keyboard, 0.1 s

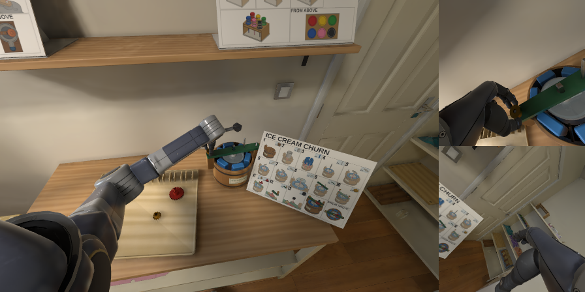R 475 319 118, 39 91 16, 53 -36 77, 96, tips 15 -12 123, 21 106 124, 4 106 125, -13 107 122, -28 104 102. L -45 547 544, 0 100 0, 31 0 -95, 26, tips 16 -23 125, 25 -63 126, 6 -65 125, -10 -41 66, -21 -39 59. Base. Camera 1598, 0 69 72, 100 0 0

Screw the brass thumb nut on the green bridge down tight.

L> f1 e11 x19 thumb 0 -4 -2 index 0 2 -1 middle 0 2 -1 ring 0 0 -2 little 0 0 -1
